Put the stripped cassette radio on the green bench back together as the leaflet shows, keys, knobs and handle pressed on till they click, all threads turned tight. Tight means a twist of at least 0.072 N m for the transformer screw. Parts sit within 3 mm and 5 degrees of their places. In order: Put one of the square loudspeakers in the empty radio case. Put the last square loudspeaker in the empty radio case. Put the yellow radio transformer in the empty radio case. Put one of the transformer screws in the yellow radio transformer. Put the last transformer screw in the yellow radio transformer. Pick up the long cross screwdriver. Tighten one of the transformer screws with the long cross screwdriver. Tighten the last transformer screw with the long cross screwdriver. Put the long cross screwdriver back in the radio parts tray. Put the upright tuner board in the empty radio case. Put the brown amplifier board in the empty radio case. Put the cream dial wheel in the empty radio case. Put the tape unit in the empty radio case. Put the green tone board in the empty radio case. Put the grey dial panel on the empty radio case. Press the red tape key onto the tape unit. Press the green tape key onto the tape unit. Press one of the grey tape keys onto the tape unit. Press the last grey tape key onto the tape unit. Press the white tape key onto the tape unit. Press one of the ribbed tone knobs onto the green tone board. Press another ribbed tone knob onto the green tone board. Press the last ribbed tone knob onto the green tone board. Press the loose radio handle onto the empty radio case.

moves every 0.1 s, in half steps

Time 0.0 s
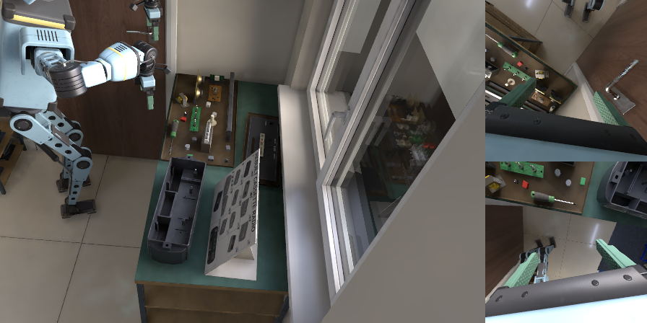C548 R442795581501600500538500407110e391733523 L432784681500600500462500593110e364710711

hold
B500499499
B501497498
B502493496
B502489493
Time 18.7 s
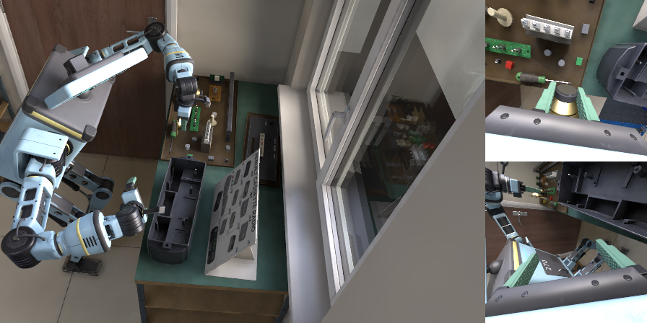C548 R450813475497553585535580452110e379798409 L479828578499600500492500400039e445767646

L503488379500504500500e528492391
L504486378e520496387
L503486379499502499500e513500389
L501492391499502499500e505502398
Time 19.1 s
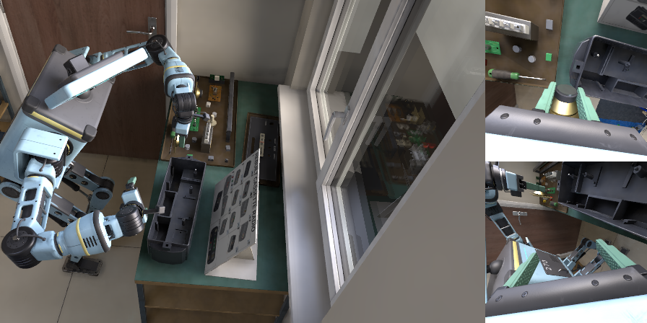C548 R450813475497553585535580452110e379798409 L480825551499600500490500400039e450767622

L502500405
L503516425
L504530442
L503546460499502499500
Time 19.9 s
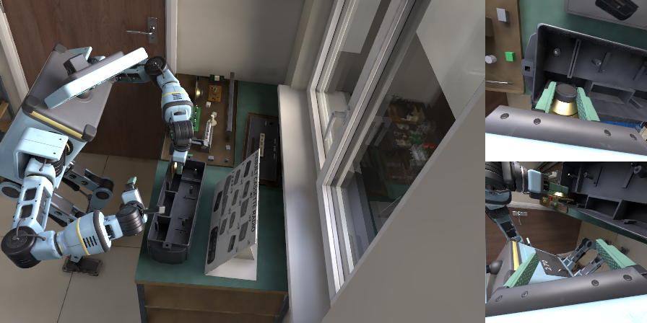C548 R450813475497553585535580452110e379798409 L480839530499600500489500401039e451776601

hold
L499500501
hold
hold
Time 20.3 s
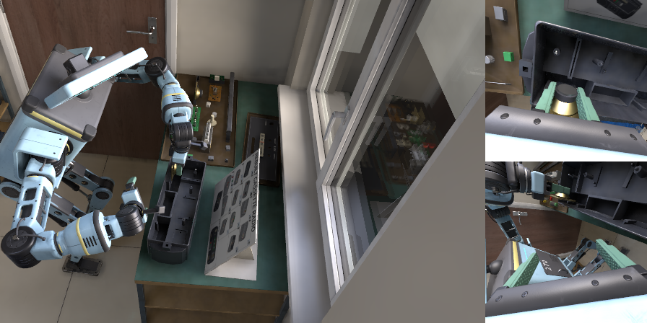C548 R450813475497553585535580452110e379798409 L480840530499600500489500401039e452776601

hold
L499500501
L495502503
L492504503
L490504505
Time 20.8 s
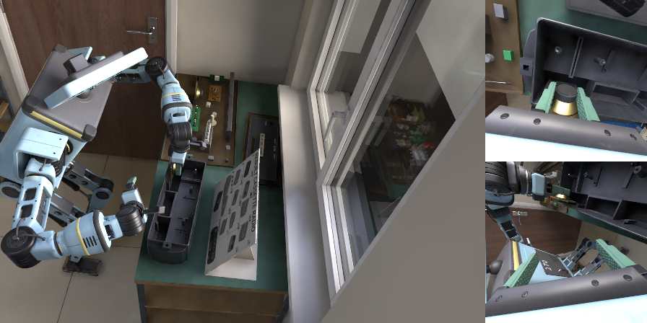C548 R450813475497553585535580452110e379798409 L479841531499600500489500401039e452776602

L489504503501498501500
L490502502
L490504502
L490504505
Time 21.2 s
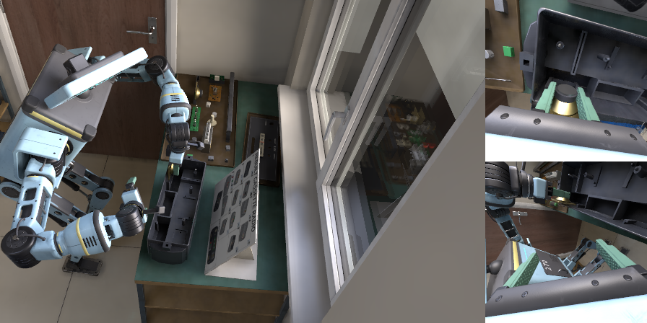C548 R450813475497553585535580452110e379798409 L477842531499600500490500401039e452776603

L492504503
L493504502
L496506502
L499508501
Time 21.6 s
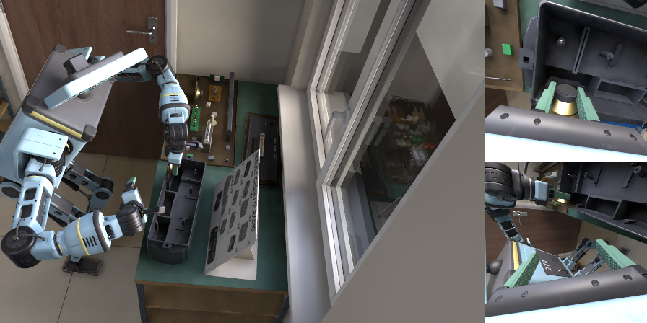C548 R450813475497553585535580452110e379798409 L476843532499600500490500401039e452776604

L500508500
L500508500
L500510500
L499512501
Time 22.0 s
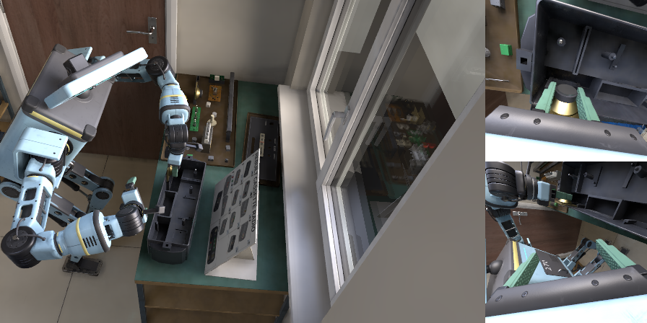C548 R450813475497553585535580452110e379798409 L476845532499600500490500401039e452777604

L499510501
L500510500
L500510500
L500510500
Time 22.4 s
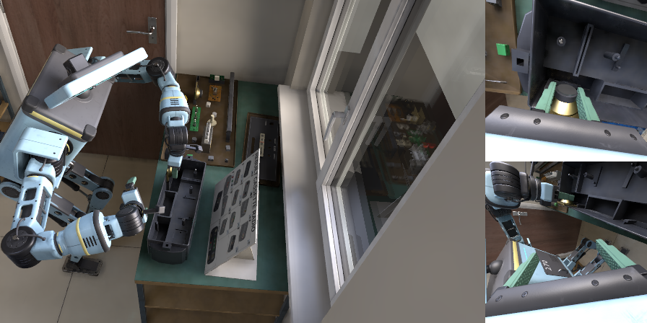C548 R450813475497553585535580452110e379798409 L475848532499600500490500401039e453779604

L500510500
L500512500
L500512500
L500510500
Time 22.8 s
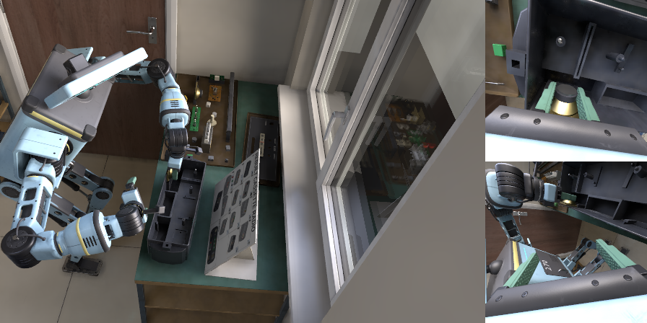C548 R450813475497553585535580452110e379798409 L476850532499600500490500401039e453780603

L500510500
L500510500
L500510500
L500510500
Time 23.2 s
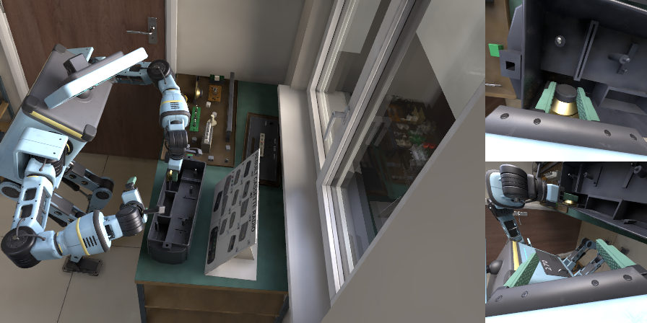C548 R450813475497553585535580452110e379798409 L476853532498600500490500401039e453781603

L500510500
L500510500
L500512500
L499512501
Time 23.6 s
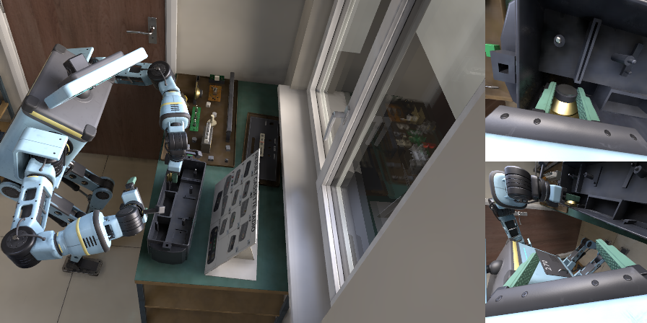C548 R450813475497553585535580452110e379798409 L476856532499600500490500401039e453783603

L500510500
L500508500
L500508500
L500506500
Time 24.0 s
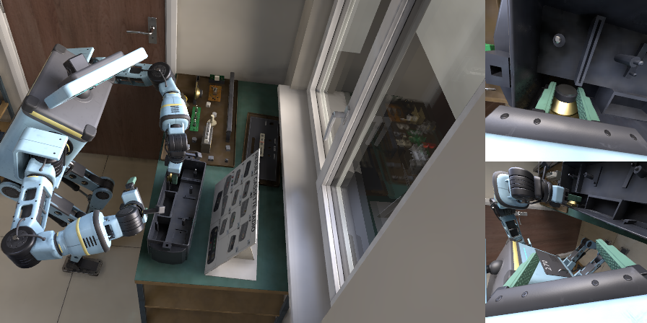C548 R450813475497553585535580452110e379798409 L476857532498600500490500401039e454784603

L500504500
hold
hold
L500500500
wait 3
L500500500500500500510
hold
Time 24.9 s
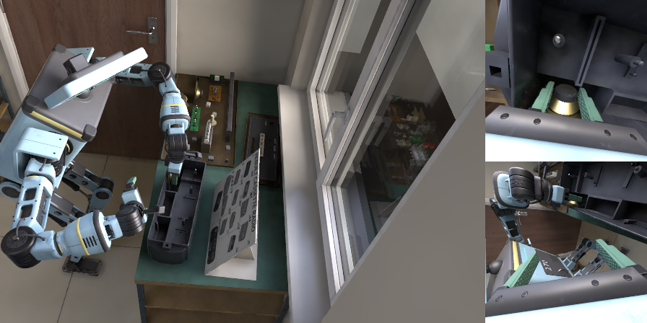C548 R450813475497553585535580452110e379798409 L476858532498600500490500401049e454784603

hold
hold
L500496500
L500484500
L499466501
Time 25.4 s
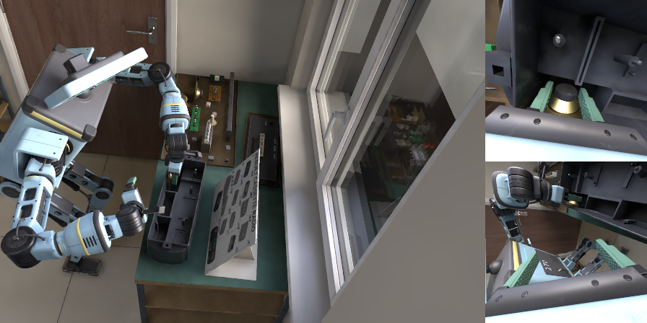C548 R450813475497553585535580452110e379798409 L476856532498600500490500401049e454783603

L499440501
L500424500
L501418499
L500428500
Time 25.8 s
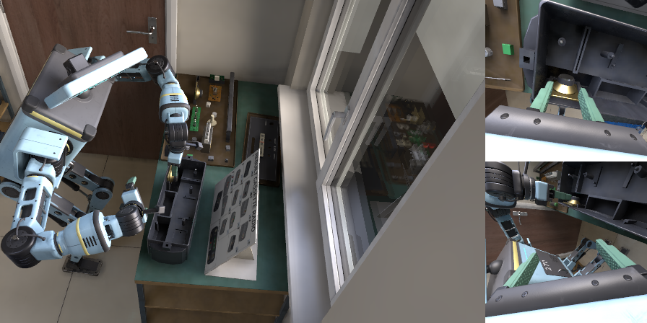C548 R450812475497553585535580452110e379798409 L475841532499600500490500401049e452776604

L500446500
L500468500
L500488500
hold
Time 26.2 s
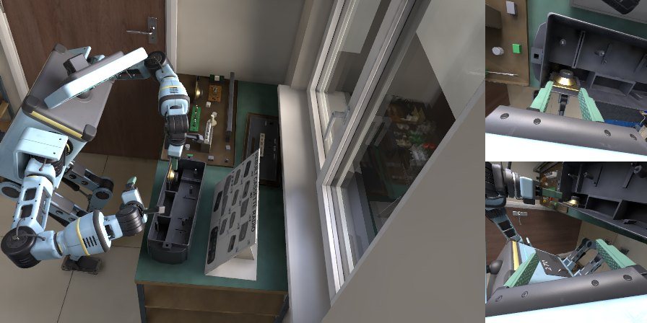C548 R450813475497553585535580452110e379798409 L475833532499600500490500401049e451772604

hold
L500500500
hold
B500498497
B501493491
L500500497 B502486484
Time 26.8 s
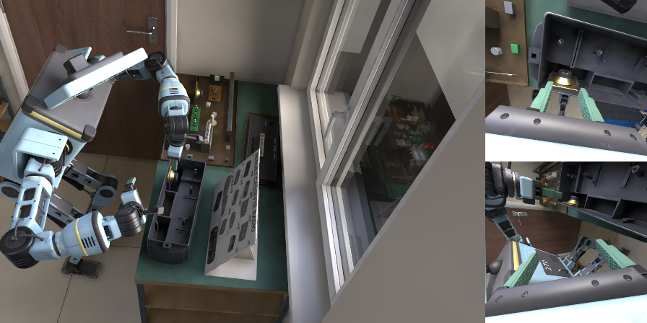C548 R450812473498553585535580451110e377798408 L475833530498600500489500401049e452772602

B503480478
B503475472
B503471467
B503468463
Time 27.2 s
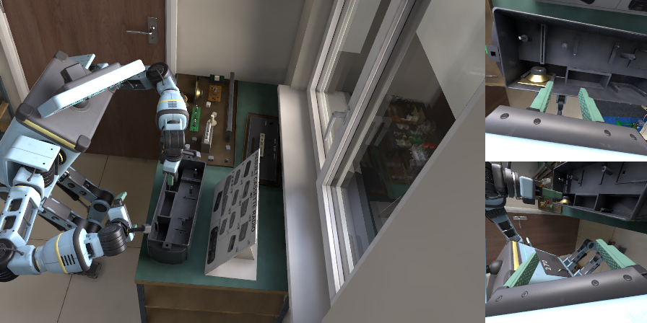C548 R445813457504553585531580449110e366798396 L474833512498600500482500402049e456772583

B504466460
B504465459
B504465460
B504466461
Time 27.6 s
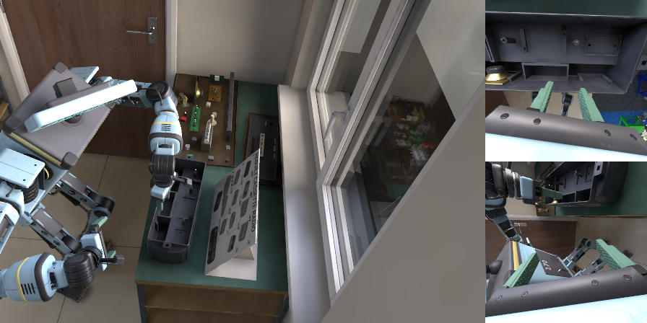C548 R431813429515553584524580445110e347798380 L468833479498600501469500405049e459772555

B503469463
B503472467
B503476472
B502481478
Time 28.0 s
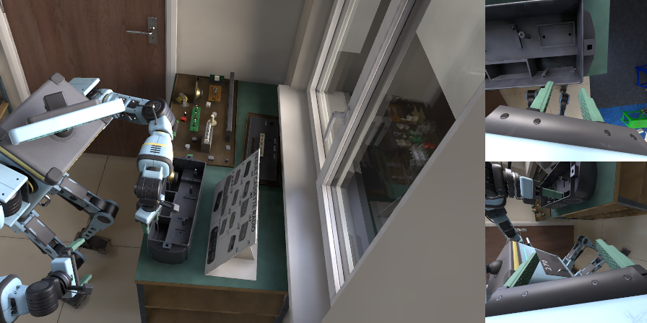C548 R419813408524552582518580443110e330798369 L460833455499600501459500409049e460772532

B502487485
B501493492
hold
hold
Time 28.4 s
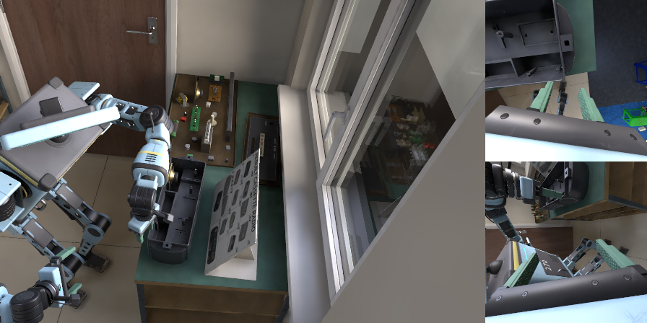C548 R415813403526552581516580443110e325798366 L458833448499600501457500410049e459772525

hold
hold
hold
L504500520
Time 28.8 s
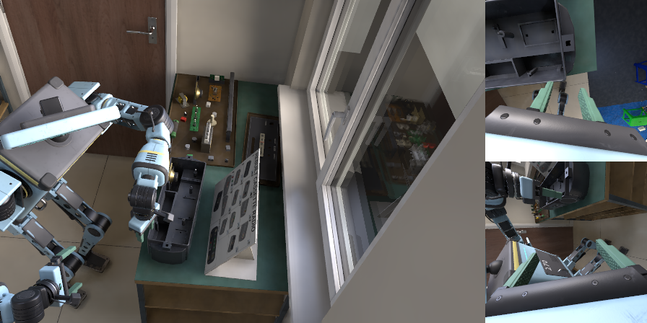C548 R415813403526553581517580443110e325798366 L458833449499600501457500410049e459772525

L507500546500498500500
L514500577500494500500
L518502600500494500503
L521502615500494500500
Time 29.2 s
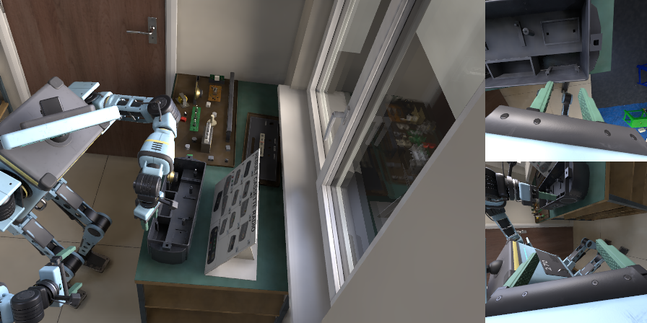C548 R415813403526553581517580443110e325798366 L460833464499600500459500409051e465770540

L521502623500494500500
L520502628501494501500e514492622
L520502628501492501503e503492626
L521500626501492501500
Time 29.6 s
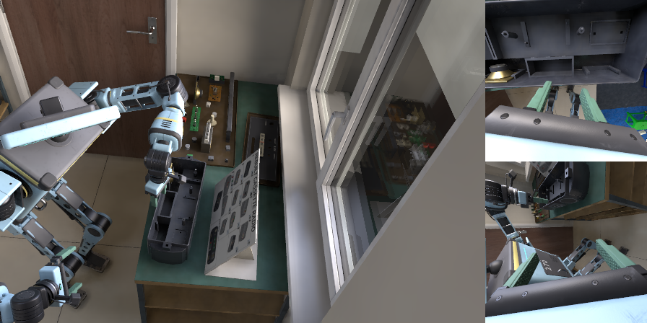C548 R415813403526553581517580443110e325798366 L465834491499600500464500407055e468768567

L521500626501494501500
L521502626503494500500
L522502629503492500500
L523502628500492500500e456522624
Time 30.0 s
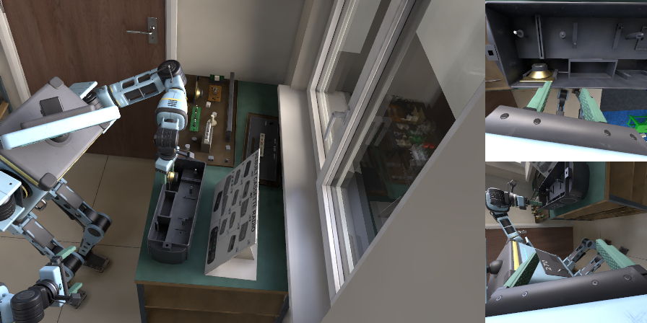C548 R415813403526553581517580443110e325798366 L469834515499600500468500405055e464772594

L521502626500494500504e449532618
L521500626501494501500e445552612
L521502626503494500504
L523502628503494500500
